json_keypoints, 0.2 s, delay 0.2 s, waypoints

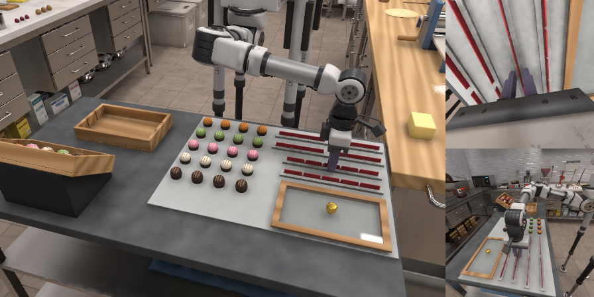R 629 373 30, 0 -1 -100, 100 9 0, 16. Base. Camera 1403 371 603, -75 -30 -59, -37 93 0
{"arm": {"points": [629.0, 374.1, 149.9, 611.2, 371.5, 29.9, 646.8, 374.8, 29.9]}, "base": [0.0, 0.0, 0.000]}

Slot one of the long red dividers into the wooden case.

{"arm": {"points": [629.0, 374.5, 150.2, 619.0, 372.7, 30.2, 639.0, 374.5, 30.2]}, "base": [-0.2, -0.2, 0.000]}
